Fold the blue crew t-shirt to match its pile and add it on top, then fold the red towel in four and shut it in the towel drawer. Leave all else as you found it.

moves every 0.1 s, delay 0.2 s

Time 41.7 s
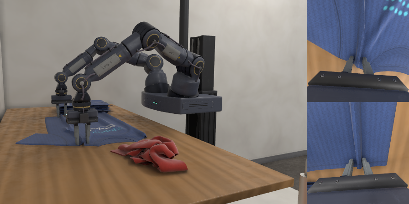C506 R363567631499600500410499456026e418459659 L431567492500600500590500544025e492462512

R501503500500500500503 L501502500500500500503
R501503501500500500494 L501502500500500500494
L501503500
hold
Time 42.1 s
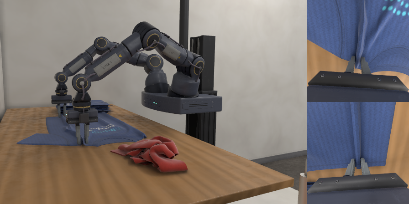C506 R363567631499600500410500456017e418459659 L431567492500600500590500544018e492462512

R502502501500500500490
hold
R501503500500500500503
R501503500500500500497 L501502501500500500495
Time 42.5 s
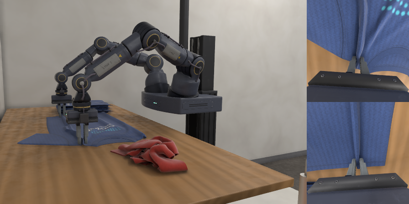C506 R363567631499600500410499456011e418459659 L431567492500600500590500544012e492462512

hold
R501503500500500500496 L501503501500500500503
R502503501500500500493
hold
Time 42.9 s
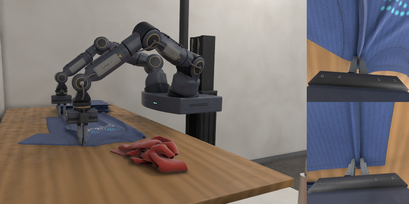C506 R363567631499600500410499456010e418459659 L431567492500600500590500545006e492462512

R502502501500500500503
R502503501500500499495 L501502501500500500495
hold
hold
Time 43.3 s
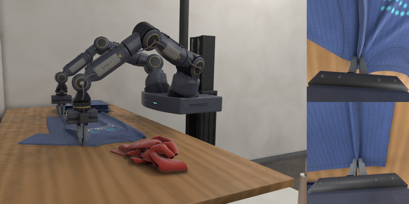C506 R363567631499600500410499456006e418459659 L431567492500600500590500545007e492462512

L501503501
hold
hold
hold
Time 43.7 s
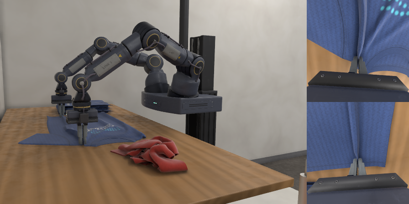C506 R363567631500600500410500456003e418460659 L431567492500600500590500545004e492462512

hold
hold
L501502501
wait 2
R504499502 L503498501
R506494503 L506494502
R509487505 L509487503499500500500
R511480506 L512480505
R514475508 L515475507
R517472509 L518473508
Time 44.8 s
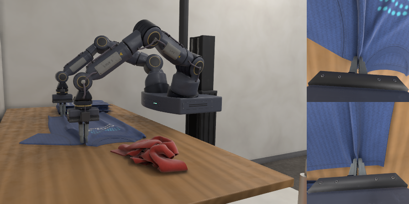C506 R365564632500600500410500456003e420454661 L433563493500600500590500544004e495456513

R519471510 L520471509
R521472511 L521472510
R521473511 L522473510
R521474511 L522474510
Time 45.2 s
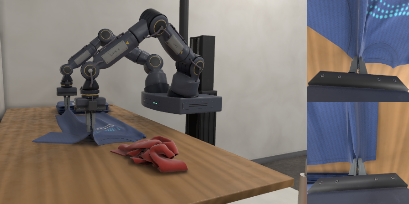C506 R372553635500600500410499456003e427442665 L441553496500600499590501544004e502445514

R521474511 L522474510
R522474512 L523474510
R522475512 L523475510
R523475512 L523474511
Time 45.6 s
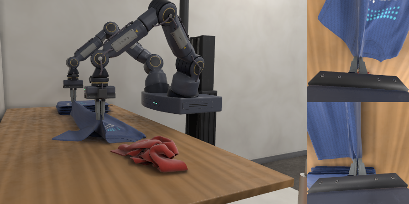C506 R380542640500600500410500456003e434432670 L449542500500600499590501545004e511434517

R523475511 L523475511
R523475511 L523475511
R522475511 L523475511
R522476512 L523476511
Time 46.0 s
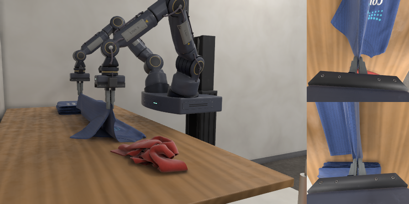C506 R389532645500600500410500456003e444423676 L458532504500600499589500545004e521425522

R523475512 L524475511
R524475512 L524476511
R524476512 L524476511
R524477512 L524477511
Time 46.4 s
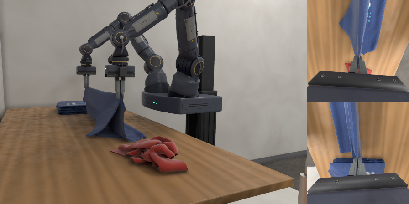C506 R398522649500600500410500456003e456416681 L468522509500600499590500545004e531418528

R521479511 L522479510
R518483509 L518483509
R513488507 L513488507
R510491505 L510491505
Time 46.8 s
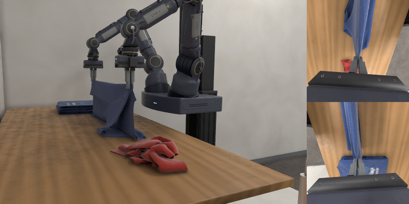C506 R407513654500600500410500456003e467412685 L477513513500600500590501545004e541413535

R506495503 L506495502
hold
L501499500
hold
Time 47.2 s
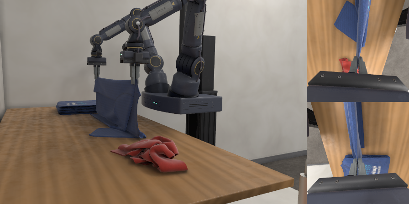C506 R410510655500600500410500456003e470411686 L480510515500600500590500545004e544412537

hold
hold
hold
hold
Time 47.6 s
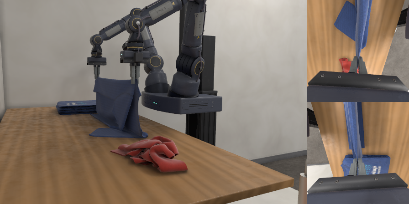C506 R410510655500600500410500456003e470411686 L480510515500600500590500545004e544412537

hold
hold
hold
hold
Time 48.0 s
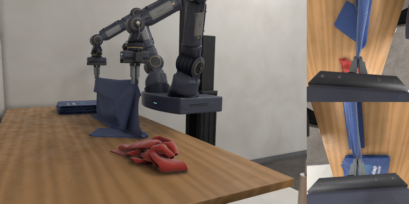C506 R410510655500600500410500456003e470411686 L480510515500600500590500545004e544412537

hold
hold
hold
hold
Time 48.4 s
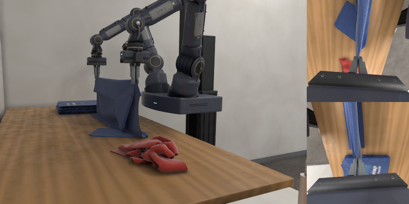C506 R410510655500600500410500456003e470411686 L480510515500600500590500545004e544412537

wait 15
R498501499 L498501499
R494503497501500499500 L494503497500501499500
R489506495501499498500 L490506495501501498500
R486508494501499498500 L487508493501500498500
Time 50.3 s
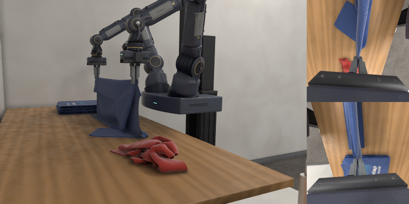C506 R410511655500600500410500456003e468411685 L479511514500600500590500544004e542412536

R483511492502500498500 L483511492501500497500
R481513491502500497500 L481514491501500497500
R479516490502500497500 L480517490502500497500
R480518491502500497500 L481518490502500497500
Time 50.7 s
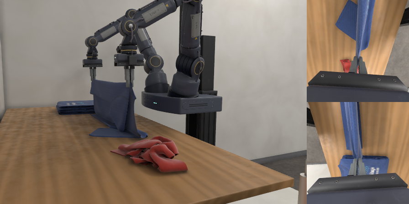C506 R403515652504600502411504455003e458415681 L473515511504600502590496544004e533416530

R482519491502500497500 L482518491501500496500
R482520492502500496500 L483520491501500496500
R483521492502500496500 L483521492502500496500
R484522493502500497500 L484522492502500497500
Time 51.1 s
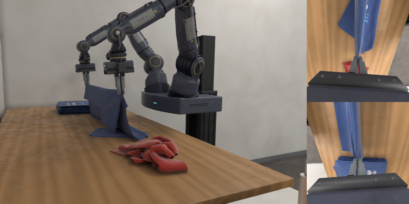C506 R395522647509599505411510455003e446422675 L464522507509599504589490544004e522424523

R485522493502500497500 L484522492501500497500
R485522493501500497500 L485522492501500497500
R484523492501500496500 L485522492502500496500
R484523492502500496500 L485522492502500496500
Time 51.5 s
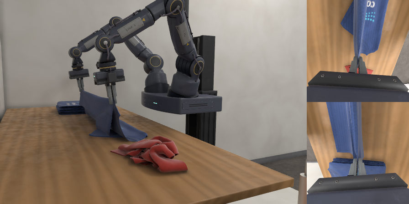C506 R388531644514599508412516456003e436431670 L457532504514599507589484543004e511433518

R484522492503500496500 L484522493502500495500
R485522493503500495500 L484523493502500495500
R485522493503500494500 L484522492503500494500
R485522493503500494500 L485522492503500494500
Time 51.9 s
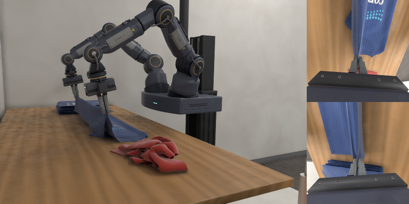C506 R381541641520597510413523457003e426442664 L451541500521597510587477543004e501444515

R485521492503500494500 L486522493503500494500
R485522493503500494500 L486522493502500494500
R485522493503500495500 L485522492502501494500
R485522493503500495500 L485522493502501494500
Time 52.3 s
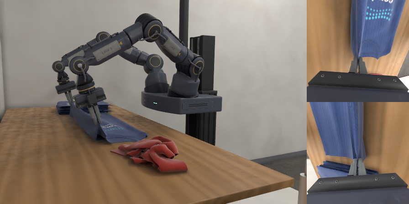C506 R374550637529595514415533458003e419458657 L444550497529595515585467542004e490459515

R487520494503500495500 L487520494502500495500
R490517496502500496500 L490516495502500497500
R493512497501500498500 L494512496501500498500
R496508498501500499500 L496509498501500498500
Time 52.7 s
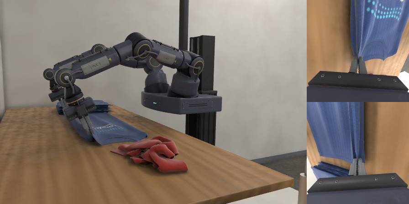C506 R368559635536591518418541459003e415478649 L438559494536592517582460540004e481478518

R499504499
hold
L502499500
hold
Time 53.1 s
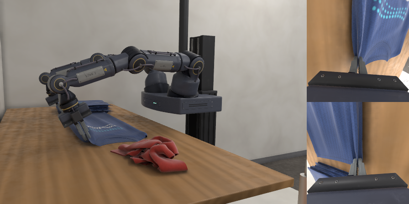C506 R366562634538591519419542460003e415485647 L436562493538590519581457540004e479485520

R502499501
hold
hold
R503499501 L502499502
hold
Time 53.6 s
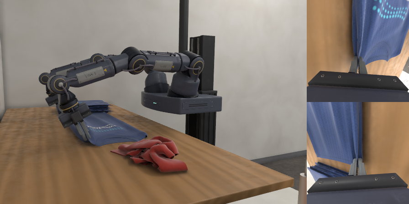C506 R366562634538591519419542460003e415485647 L436562493538591519581458540004e479486520

hold
R502498501
hold
L503499501
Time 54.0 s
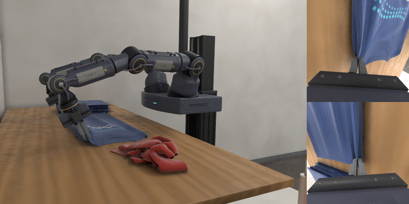C506 R366562634538591519419542460003e415484647 L436562493538591519581458540004e479485520

R502499501500500500527 L503499501500500500527
hold
hold
hold
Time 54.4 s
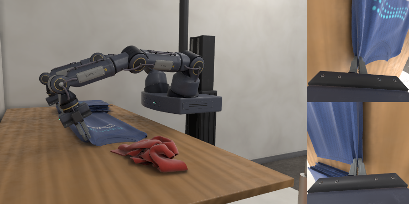C506 R367562634538591519419542460003e415484647 L436562493538591519581458540010e479485520

hold
hold
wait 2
R501497500 L500496501499500501500
R498492499499500502500 L498492500499500502500
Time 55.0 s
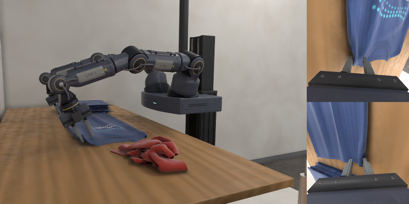C506 R367562634538591519419542460030e415484647 L436562493538591519581457540031e479485520

R496485498498500504503 L496485498498500504503
R495478497497500507500 L494479497497500507500
R497472496496502509509 L494472499496502510509
R502467496496506511500 L495467505496505511500
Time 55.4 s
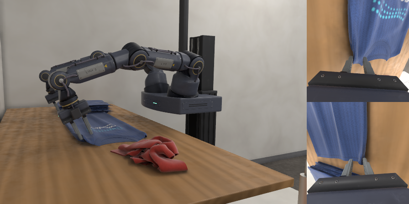C506 R364557633533593517417537459030e415477649 L434557492533593516583463541031e481478519

R507465496496509513508 L495464511496508513514
R512466494496509513500 L494465517496510513500
R516472493496510512503 L494472519496511512504
R518482492497511509500 L493482519498512510500
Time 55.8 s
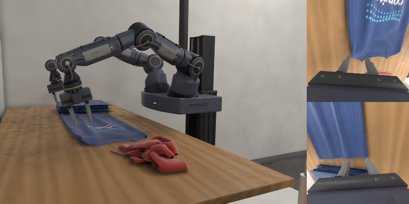C506 R366544631518598509408520466046e421453656 L432544496518598508592480534046e489456518

R519490493498514506500 L493490519499513507500
R520494492499515503500 L493494519500515504500
R522495492500516502500 L494495520500516502500
R523495491501516501500 L494495519501516501500
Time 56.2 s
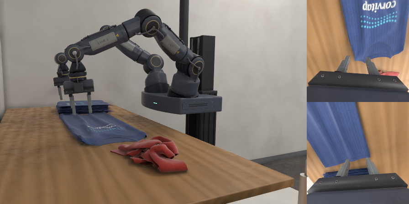C506 R374539628509600503402510484049e428440658 L428539504509600503598491516050e493447520

R525495490501517501503 L495495520501516501503
R526496490500517501500 L494496520500517501500
R526496490500516501504 L494496521500517502500
R527496489500516501500 L493496521500516502500
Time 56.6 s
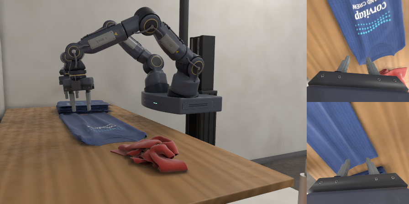C506 R383537623508600502401508507049e433433657 L426537512508600502599492493053e492446522

R529496487500516501505 L493497521501516501500
R530497487501516501500 L492497522501516501500
R532497487501517501500 L492497522500516501500
R533497487500517501500 L492497523500516502503e495502504
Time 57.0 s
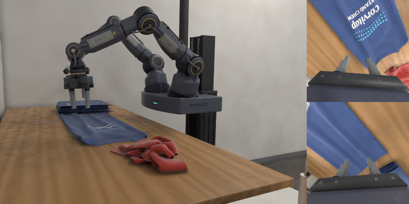C506 R395536618507600501405506530054e439427655 L422536520506600501595494470053e490445524

R535497486500516502500 L492498524500517502500
R536498484500516502500 L492498524500517501500
R537498483500516501503 L491498524501516501504
R537498484500516501500 L491498524501516502500
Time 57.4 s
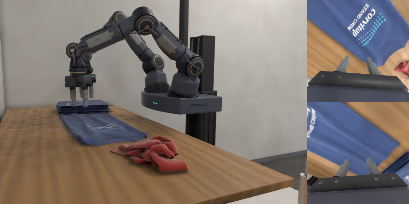C506 R409535613504600500414503551054e447421651 L419535530505600500585496448055e488445526

R539498484501516501500 L491498524501516502500
R539498484501515501500 L491498524500515501500
R538498484500515501500 L490499524500515501500
R538499483500515501500 L490499524500515502500
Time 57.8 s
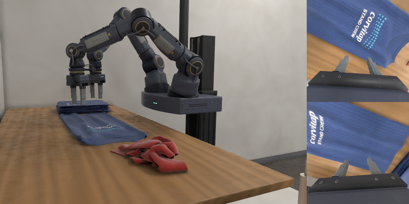C506 R424535606503600500428502569057e455417646 L414535539503600500572498431057e485446529

R538499483500514501500 L491499523500514502503
R538499483500513501500 L492499523500513501500
R536499485500512501503 L491499522500512501500
R531499487500511500500 L492498519501511501500
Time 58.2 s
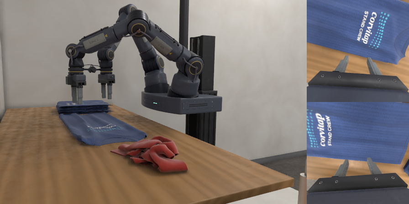C506 R439535599501600500443501582057e464414640 L410535548501600500557499418057e481448533

R524499490500509500500 L494499514501508501500
R518500493500506500500 L497500510500506501500
R512500496500503500500 L498499507
R506500498 L500499504500502500500
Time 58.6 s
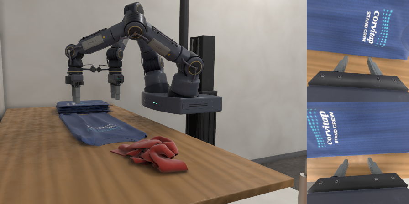C506 R449535594500600500454500589060e471413636 L407535555500600500546500411060e479449536

hold
hold
hold
hold
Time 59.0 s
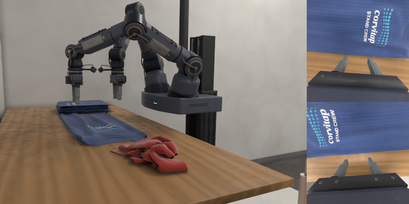C506 R451535594500600500455500589060e471413635 L407535555500600500544500410060e478449536

hold
R500499500 L500499500
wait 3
R501503499 L499503502
R501507497 L497507504
R502512495 L494512507
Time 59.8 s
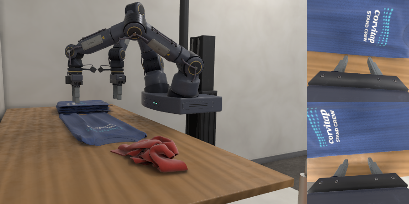C506 R450535594500600500455500589060e471413635 L407535555500600500544500410060e478450536

R503516494500501500503 L492515509500500500503
R503521493 L491520510
R504525493 L491526510500499500504
R503528493 L492529508
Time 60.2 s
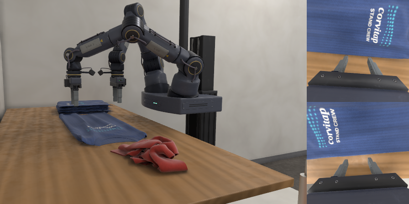C506 R451540591500600500456500590060e469416628 L404540558500600500544500410060e474455539

R503530494499500501500 L494530507
R502531496 L496530505
R502530497 L497530503
R501527498 L499527502
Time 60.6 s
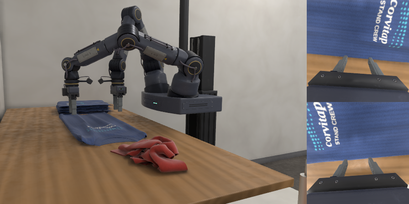C506 R452552588500600500456500590063e467424618 L400552561500600500545500411064e469463542

R501522499 L500523501
R501516500500500500500 L501517501
R501511500 L500511501
R501506501 L500505500
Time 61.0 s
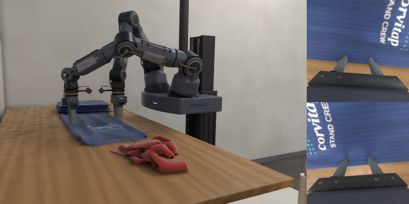C506 R452563588500600500456500590063e464431611 L400563562500600500545500411064e467469543

hold
R500500501
L501499501
hold
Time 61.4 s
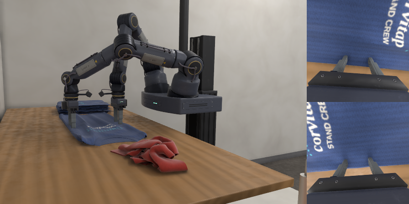C506 R452565588500600500456500590063e463432610 L400565562500600500545500411064e467470543

hold
L501500501
R501501500 L501501501
R501502500 L501503500
R501503500 L501503500
R501503501 L501503500
L501504500
